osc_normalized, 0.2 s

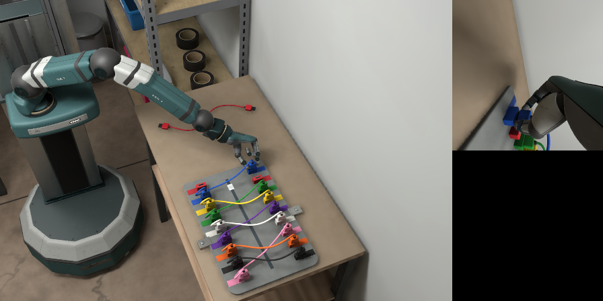R 540 630 49, 64 10 -76, -2 99 12, 12, tips 14 25 124, 16 59 126, 7 45 63. Base. Camera 1537 120 1434, -60 25 -76, 38 92 0

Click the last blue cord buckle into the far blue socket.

[-0.001, -0.001, -0.011, 0.000, 0.000, 0.000, 1.00, -0.003, -0.037, 0.017, -0.007, 0.033, 0.025, 0.000, 0.000, 0.000, 0.000, 0.000, 0.000]
